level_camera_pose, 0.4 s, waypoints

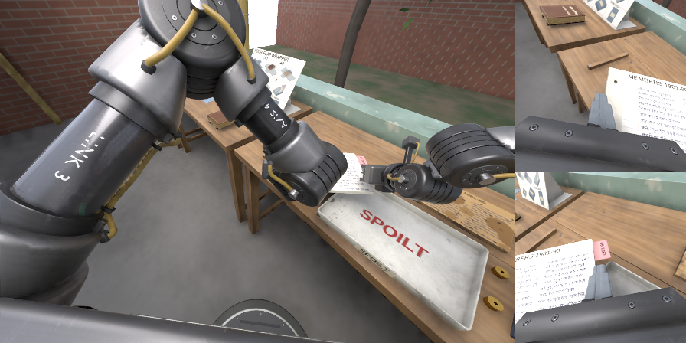R 346 388 381, 7 61 79, 100 -2 -7, 0. L 70 387 398, 2 61 79, 100 2 -4, 0. Base. Head 6 46. Camera 500, 0 72 69, 100 0 0
R587597345507561579600498493000 L518597350502561579600502496000 B500500500 E500500

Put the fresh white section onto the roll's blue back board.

R585596344505560580600500494000 L519596348504560580600500495000 B408499519
